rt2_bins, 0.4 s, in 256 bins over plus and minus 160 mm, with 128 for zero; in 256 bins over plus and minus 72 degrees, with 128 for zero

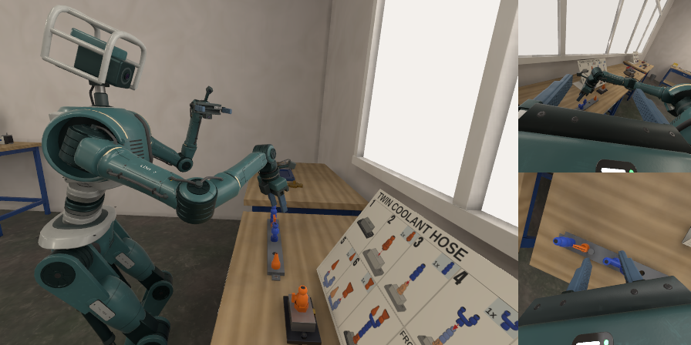R 592 -159 135, 35 14 -93, 29 -96 -3, 50. L 409 130 461, 30 -95 -7, -95 -30 4, 110. Base. Camera 285 -912 455, 28 93 -24, 96 -28 3

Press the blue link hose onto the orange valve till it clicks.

0 142 194 119 128 121 140 140 128 128 128 128 128 128 0 128 128 128
